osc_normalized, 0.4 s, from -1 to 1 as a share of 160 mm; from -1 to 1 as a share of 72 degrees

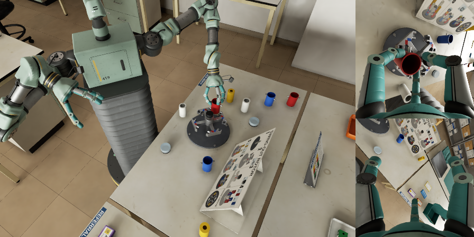R 384 -102 485, 48 61 -63, 87 -39 29, 142, tips 0 -82 147, 71 41 147, -71 41 147. L 273 482 178, 58 -9 -81, 80 -11 59, 46, tips 0 26 144, 30 -14 145, -30 -13 146. Base. Camera 1075 33 1159, -61 17 -78, 32 95 -4

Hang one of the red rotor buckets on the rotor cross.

[0.000, 0.000, 0.000, 0.000, 0.000, 0.000, -1.00, 0.000, 0.000, 0.000, 0.000, 0.000, 0.000, 0.000, 0.000, 0.000, -0.001, 0.000, -0.136, 0.000, 0.000, 0.000, 0.57, 0.000, 0.000, 0.000, 0.000, 0.000, 0.000, 0.000, 0.000, 0.000, 0.000, 0.000, 0.000]
